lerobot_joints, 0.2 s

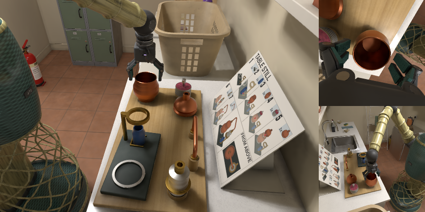R joints 141 5 43 100 -33 -57 140, 677 90 121, -1 0 -100, -100 -6 1, 108. Torso joints 557. Camera 798 -752 647, -6 78 -63, 100 8 1
{"j1.pos": 141.5, "j2.pos": 4.8, "j3.pos": 42.9, "j4.pos": 99.8, "j5.pos": -33.4, "j6.pos": -57.5, "j7.pos": 140.1, "grip.pos": 96, "t1.pos": 557.4}

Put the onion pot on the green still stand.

{"j1.pos": 141.3, "j2.pos": 4.5, "j3.pos": 42.5, "j4.pos": 100.0, "j5.pos": -33.5, "j6.pos": -56.8, "j7.pos": 140.2, "grip.pos": 96, "t1.pos": 557.5}
